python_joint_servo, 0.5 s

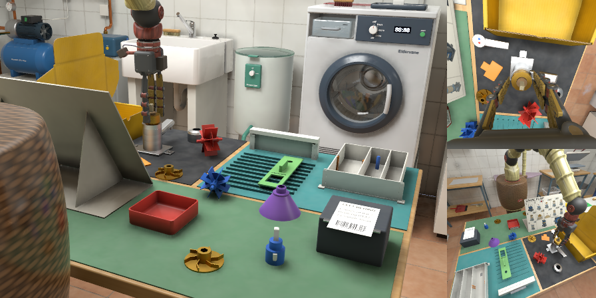R joints 3 60 16 53 0 50 90, 810 -35 115, 2 0 -100, 100 -5 2, 58. Torso joints 367. Base. Camera -450 -507 491, 92 19 -34, 21 -98 2
arm.servo_j([0.046, 1.039, 0.283, 0.923, 0.001, 0.873, 1.574])
arm.gripper.move(0.058)
torso.move(0.367)
base.move(0.000, 0.000, 0.000)

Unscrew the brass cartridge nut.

arm.servo_j([0.046, 1.037, 0.287, 0.921, -0.004, 0.872, 2.780])
